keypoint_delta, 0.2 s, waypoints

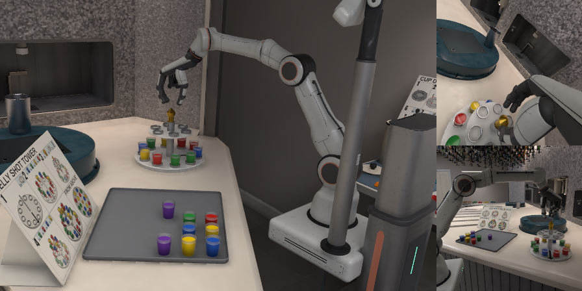R -161 449 1829, -1 100 0, -90 -1 44, 44, tips 21 34 176, 34 99 178, 9 99 178, -14 57 93, -30 56 83. Camera 719, 2 33 94, 100 -6 0

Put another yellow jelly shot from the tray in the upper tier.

R499500498498499500506500496t500500500i500499500m500500500r500499501l501500501
